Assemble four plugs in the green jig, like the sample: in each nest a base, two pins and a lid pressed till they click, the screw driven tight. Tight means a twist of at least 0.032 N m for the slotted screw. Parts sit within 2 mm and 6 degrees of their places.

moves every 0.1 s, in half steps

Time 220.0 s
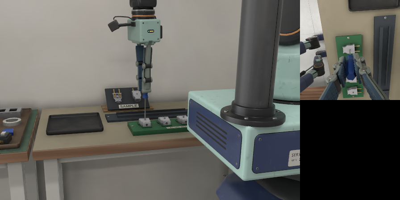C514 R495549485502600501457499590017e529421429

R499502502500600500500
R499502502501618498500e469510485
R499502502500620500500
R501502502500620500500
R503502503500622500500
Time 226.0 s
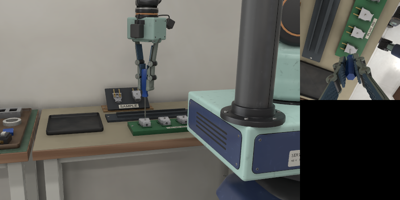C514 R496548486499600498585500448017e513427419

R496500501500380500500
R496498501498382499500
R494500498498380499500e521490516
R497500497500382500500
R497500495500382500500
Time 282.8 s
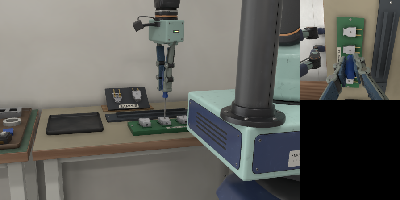C514 R510550489499600500456499590016e533419429

R502502501499618502500e473504485
R501502502500618500500
R499502502500620500500
R500502500500622500500
R502502501500620500500e461514482
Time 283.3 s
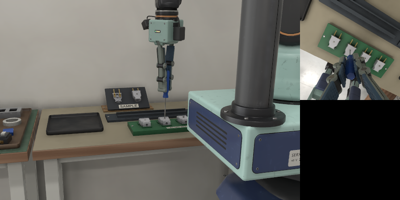C514 R510550489499600502561499579016e526421425

R502502501500618500500
R502502501500620500500
R502502501501620498500e454522479
R502502501501622498500
R502502501501620498500e447530480
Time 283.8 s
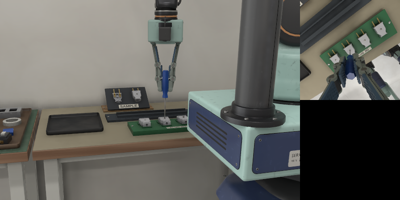C514 R510550489501600501598499479016e515426420

R504502501500620500500
R502500501500612500500e449532480
R502496501501570498500
R500492500501518498500
R500492500500454500500
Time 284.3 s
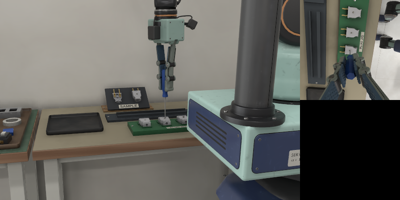C514 R510549489502600500558499419016e506431416

R499496502500404500500
R498500501500384500500
R496500501500380500500e545474518
R498500499498380499500
R499500498498380499500
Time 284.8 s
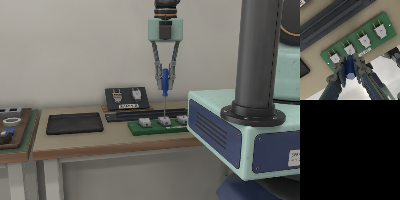C514 R510549489501600501600499506016e518424421

R498500499500380500500
R497500497500382500500e536486514
R497500497500380500500
R499500498498380499500
R501500498498382499500e527492515
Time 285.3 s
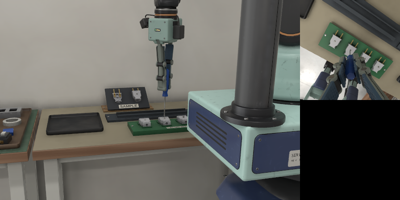C514 R509549489499600501538499592016e528420425

R501500496500380500500
R502502494500380500500
R503502497500386500500
R501504498500418500500
R500504500500450500500
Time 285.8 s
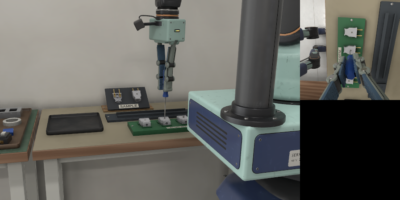C514 R510549488498600500442499581016e535419429

R499502504e495502503
R498502506500498500500e489504501
R497502503500514500500
R499502502502524501500
R500502500502518501500
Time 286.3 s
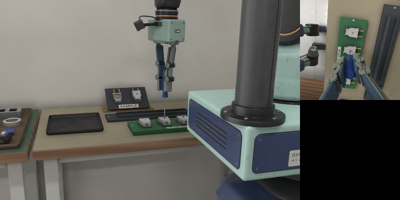C514 R510549489498600500441499581016e534419430

hold
hold
hold
R501500498
hold
R500498500
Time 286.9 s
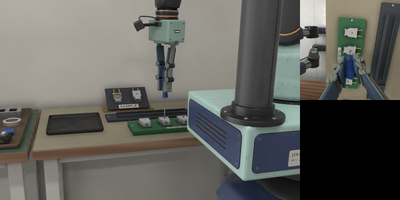C514 R510550488498600500444499583016e534419429

R500496500
R500494500
R500496500500496500500
R499500502500492500500
R499504502500494500500
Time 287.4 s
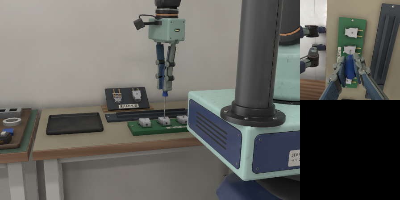C514 R510549488498600500441499581016e534419429

R500504500500496500500
R499502502
R498502506500502500500
R499502504500506500500
R501502498500508500500
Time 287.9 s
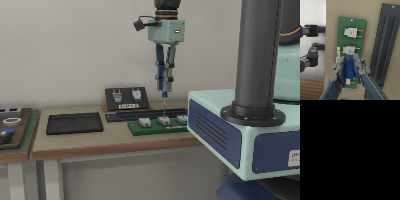C514 R510550489498600500442499581016e533419430

hold
hold
hold
R498502499500544500500
R498502499501588498500
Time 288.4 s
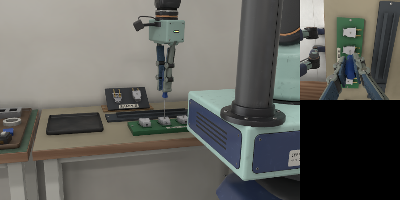C514 R510550489498600500454499589016e533419429

R499502502501604498500
R501502502500604500500e471508486
R501502502500606500500
R501502502500608500500
R503502503500608500500
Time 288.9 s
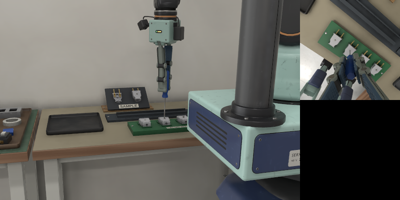C514 R509550489500600501549499587016e526421426

R503502503500604500500e465514484
R504502501500606500500
R504502501501604498500
R504502501501606498500
R504502501501606498500e457522482
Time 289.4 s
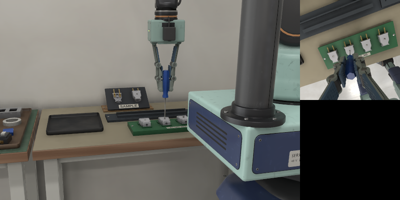C514 R510550490500600500600500508016e517425422

R504502499501604498500
R504502499501600498500
R504502499501584498500e463522484
R502502499501562498500
R502502499501544498500
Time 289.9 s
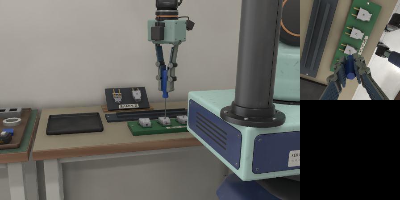C514 R511550490501600499574499432016e508430418

R502500501501532498500
R502500501501522498500
R502502501501516498500
R502502501501510498500
R502500501501506498500
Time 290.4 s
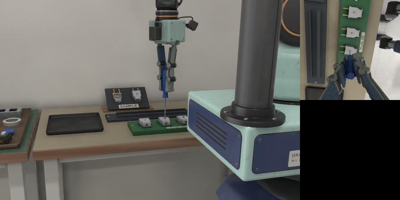C514 R511550489501600499558499419016e506432417

R502500501501504498500
R502502501501504498500
R502502501501504498500
R500500500500500500500
hold
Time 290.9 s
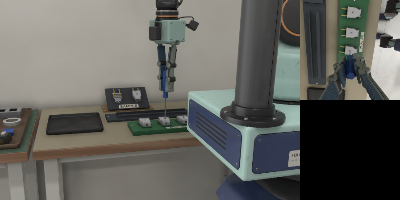C514 R511550489500600499557499418016e506432417

hold
hold
hold
R500500500500492500500
R498500501501486498500
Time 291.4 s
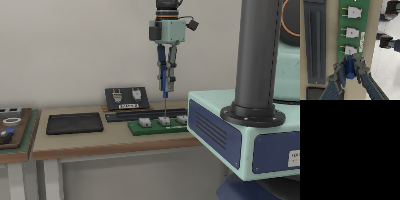C514 R511550489500600499559499419016e507431417

hold
R500500500
R500500500500498500500
hold
R500500500
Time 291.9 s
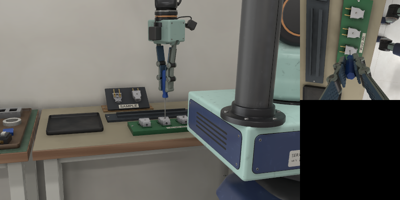C514 R510550490501600500563499422016e507431417

R500498500
R500490500
R502484501500498500500
R512482503500488500500
R521484506498472499500
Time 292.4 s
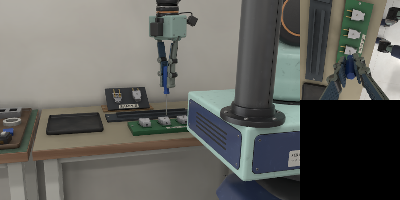C514 R512546490501600500568499426016e508430417

R530486510498446499500
R534490511498422499500e544474520
R536492512498412499500e546474521
R534494511500410500500e546478521
R528496510500408500500e545480518
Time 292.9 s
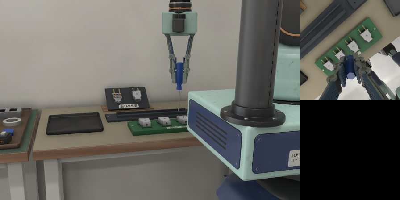C514 R521544493501600500600499492016e520423422

R521500508500412500500e539484517
R514502504498434499500e526490513
R508504502501458498500e514496508
R504502501501480498500e506498502
R501500498500494500500
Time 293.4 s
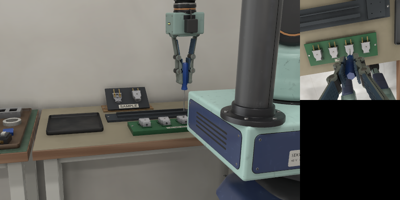C514 R524545494502600501594498535016e526421424

R500500500
hold
R500502500
R501510498
R501520498
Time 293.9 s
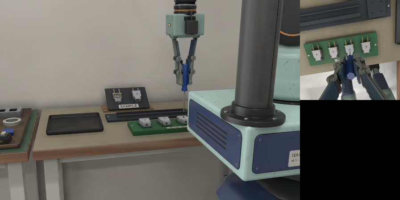C514 R524546493502600501594498535016e526421425

R500518500
R500512500
R500506500
R500504500
hold
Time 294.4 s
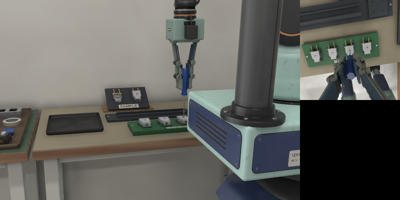C514 R524549494502600501594498535016e525422426

hold
hold
R500502500
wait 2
R500500500
R498498499500494500500
R498498499500466500500
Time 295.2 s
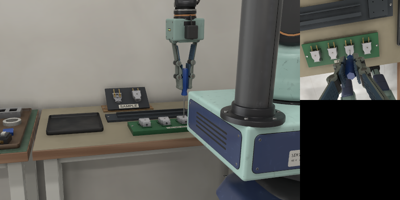C514 R524549493502600501593498537016e525422426

R498500499498440499500
R498502499498442501500
R498502499499458502500e508498502
R502502499500480500500
R504502499
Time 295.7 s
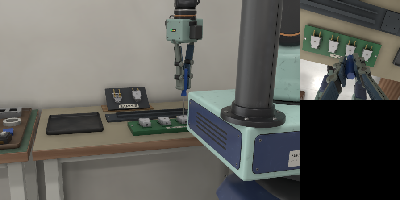C514 R524549493501600501570499571016e528421427

hold
R500502500500502500500
hold
R498502499
hold
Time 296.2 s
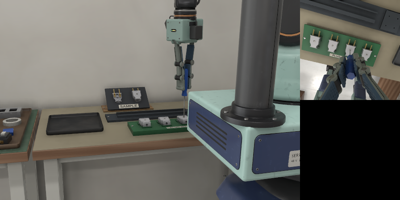C514 R524549493501600501571499571016e528421428

hold
R502502501500550500500
R504502501502600501500
R504502501502620501500
R504502501500620500500e453522490
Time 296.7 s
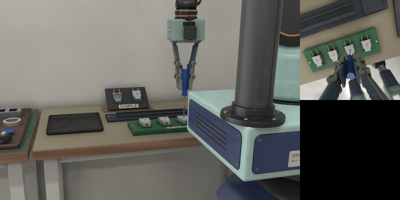C514 R524549493500600500600500510016e524423426

R504502501500622500500
R502502501501622498500
R502502501501620498500e443530487
R502502499501620498500
R502502499501620498500
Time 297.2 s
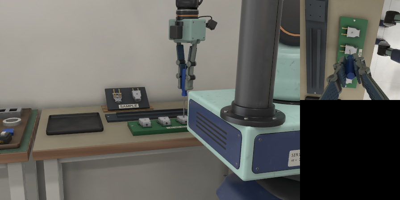C514 R525549493500600499551499414016e511430424

R502502499501612498500
R500496500501570498500
R500492500501516498500e488508491
R500494500500454500500e515486498
R499498502500406500500
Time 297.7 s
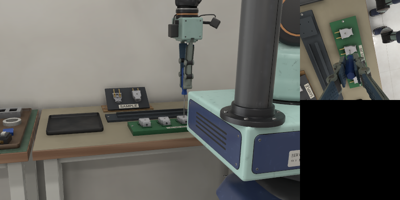C514 R525548493501600499535499406016e506433422

R499500504500384500500
R497500503498380499500e550468513
R496498501498382499500
R496500501500382500500e547476510
R498500499499380502500
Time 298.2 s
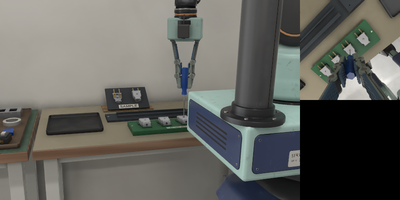C514 R524548494501600500600499491016e519425425

R496500499498380499500
R496498499498382499500e537484510
R497500497500382500500
R497500497500380500500
R499500496500380500500
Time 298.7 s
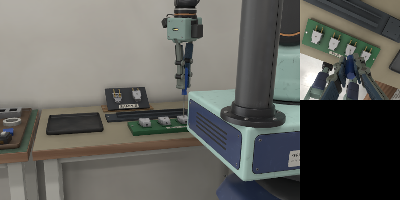C514 R524548493501600501551498586016e531420427

R499502496498380499500e528492510
R499502496498386499500
R499504498500416500500
R502504499500452500500
R501502502500480500500
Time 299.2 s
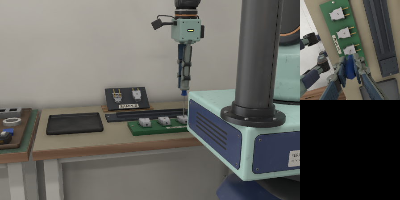C514 R524549492500600501478499598016e537418430

R500502506500498500500
R501504504500514500500
R500504500500524500500
R501502498502518501500
hold
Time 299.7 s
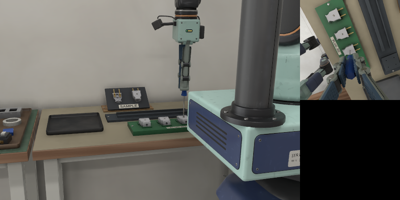C514 R524549493499600502489498599016e536419430

hold
hold
R499502502498550499500e478506498
R501504504500600500500
R501504504501618498500
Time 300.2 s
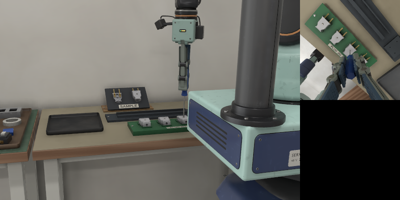C514 R524549493500600501536499593016e533419429

R503502505500620500500
R503502503500620500500e459516489
R503502503502622499500
R504502501501620498500
R506502502501620498500e451520489
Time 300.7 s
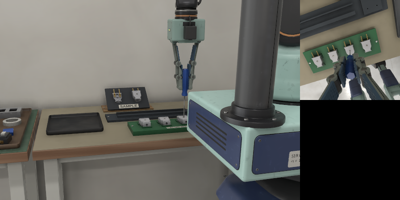C514 R525549494500600500600500509016e523423427

R506502502501620498500
R504502499501620498500
R503502497502620499500e446532484
R503502497502620499500
R503502497501620498500
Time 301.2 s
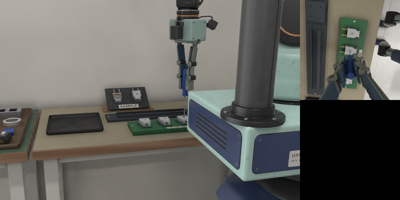C514 R525549493500600499551499414016e510430423

R502502499501612498500
R502496499501572498500e466526489
R500492500500516500500
R499494502500454500500
R499498504500406500500
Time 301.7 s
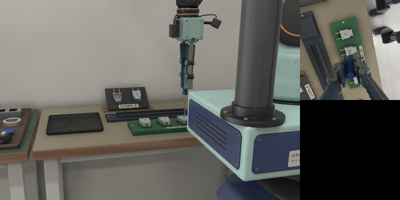C514 R526548493501600499535499406016e506433422

R497500503500384500500e547466510
R497500503500380500500
R495500503498382499500
R494498500498380499500e546476512
R494498500498380499500
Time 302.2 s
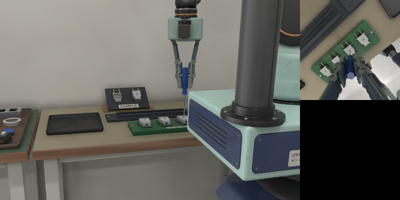C514 R524548494501600500600499491016e519425425

R494500498500382500500
R496500499499380502500e543482509
R497500497498380501500
R497500495500380500500
R499500496500380500500
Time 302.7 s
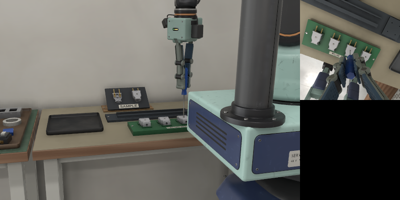C514 R524548493500600501552499586016e530420428

R500502494500380500500
R499502496500386500500e523494508
R501504496500416500500
R501504498500452500500
R501502502500480500500
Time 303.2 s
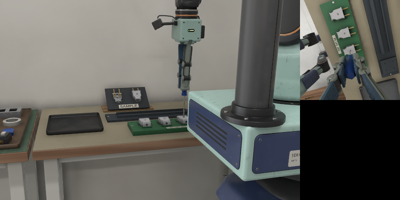C514 R524549493499600501478499598016e536418430

R502502507500498500500
R501504504500514500500
R499502502500524500500
R498502499502516499500
R500502500502506499500
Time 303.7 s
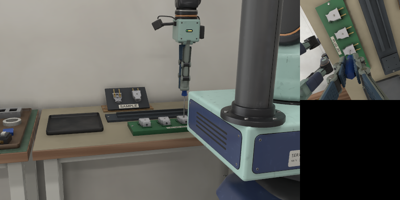C514 R524549493500600501489499599016e535419430

R500502500
hold
R500502500500508500500
R501502502500550500500
R501502502500594500500
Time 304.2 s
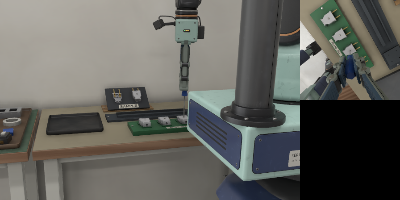C514 R524549493499600501514499599016e535419430

R501502502500616500500e463510490
R501502502502620499500
R501502502501622498500
R503502503500620500500
R504502501500620500500e456520488
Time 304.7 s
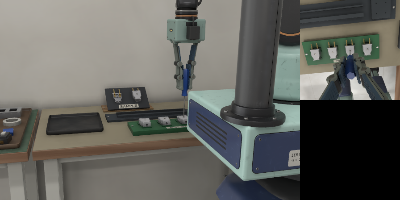C514 R524549494500600500595500531016e526422427

R504502501502620499500
R502502501501620498500
R504502501501618498500e445528488
R504502499501620498500
R503502497501620498500
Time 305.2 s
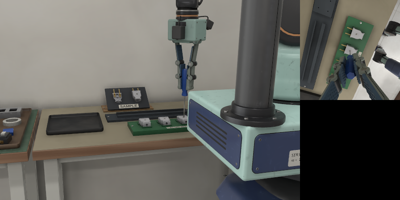C514 R525549494501600499568499427016e512429424

R503502497502618499500e446538486
R502502499502612499500
R501496498501572498500
R500492500500516500500
R499494502500454500500
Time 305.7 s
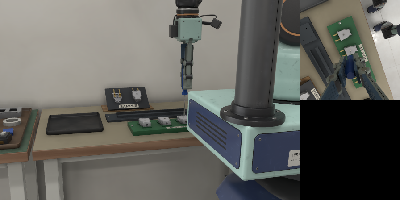C514 R526548493501600499518499402016e504435421

R499498504500404500500e539470508
R497500503498384499500
R498500501498380499500
R496498501500380500500e551470511
R496498501500382500500
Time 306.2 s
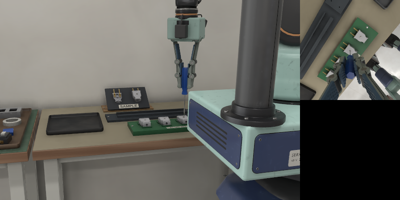C514 R525548494501600501595499469016e516426424

R496500501498380499500
R496500499498382499500
R496500499499380502500e541482509
R497500497499380502500
R497500495500380500500
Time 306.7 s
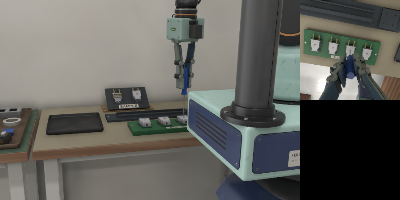C514 R524548494500600501569499572016e528421427

R499500496501382498500
R499502496500380500500
R499504496498386499500e524494511
R501504496498416499500
R501504498500450500500
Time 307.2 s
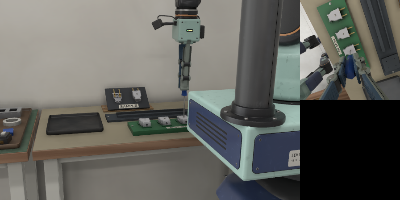C514 R524549493499600501483499598016e536419430

R501502502500480500500
R502502507500498500500
R501504504500514500500
R500502500502524501500
R500502500502518499500
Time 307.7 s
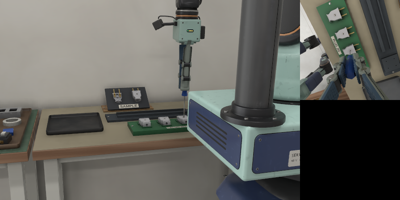C514 R524549493499600501488499599016e536419430

hold
hold
hold
R501502502502550501500
R501502502502600501500e472508490
